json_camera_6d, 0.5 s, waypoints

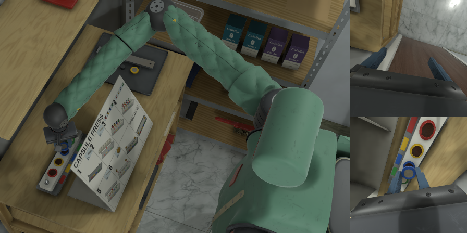R -424 110 1721, -9 54 84, -94 22 -25, 36. L -622 332 1418, -9 54 84, -27 80 -54, 110. Base. Camera 1635, 10 -54 -84
{"right": {"position": [-0.424, 0.110, 1.721], "rotation": [0.320, 0.812, -0.489, -0.943, 0.222, -0.249], "gripper": 0.036}, "left": {"position": [-0.622, 0.332, 1.418], "rotation": [0.959, 0.276, -0.070, -0.269, 0.796, -0.542], "gripper": 0.110}, "base": [0.000, 0.000, 0.000]}

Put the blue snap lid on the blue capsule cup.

{"right": {"position": [-0.427, 0.127, 1.744], "rotation": [0.320, 0.812, -0.488, -0.943, 0.223, -0.248], "gripper": 0.034}, "left": {"position": [-0.622, 0.333, 1.418], "rotation": [0.959, 0.276, -0.070, -0.269, 0.796, -0.543], "gripper": 0.110}, "base": [0.000, 0.000, 0.000]}
